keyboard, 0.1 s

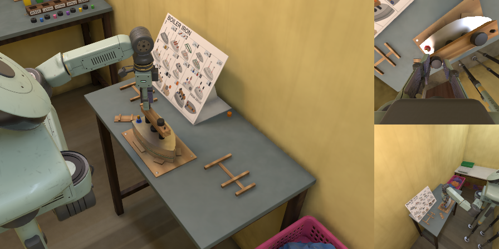R -141 861 1081, 0 100 0, 1 0 -100, 30. Base. Camera 1023, 0 67 75, 100 0 0

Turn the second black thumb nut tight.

-
